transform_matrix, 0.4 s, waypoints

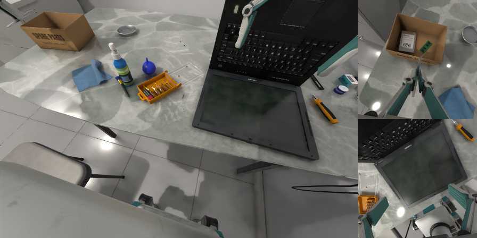R 600 -110 175, 1 0 -100, -34 -94 0, 144. L 661 682 159, 40 7 -91, 17 -99 0, 7. Camera 325 18 323, 48 14 -87, 27 -96 0
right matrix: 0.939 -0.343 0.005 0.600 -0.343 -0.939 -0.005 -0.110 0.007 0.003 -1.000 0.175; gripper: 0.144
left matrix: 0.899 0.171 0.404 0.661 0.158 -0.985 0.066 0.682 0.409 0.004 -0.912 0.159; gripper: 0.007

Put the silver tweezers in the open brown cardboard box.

right matrix: 0.940 -0.342 0.004 0.600 -0.342 -0.940 -0.005 -0.110 0.005 0.003 -1.000 0.174
left matrix: 0.901 0.174 0.398 0.759 0.159 -0.985 0.073 0.754 0.405 -0.002 -0.914 0.129; gripper: 0.000
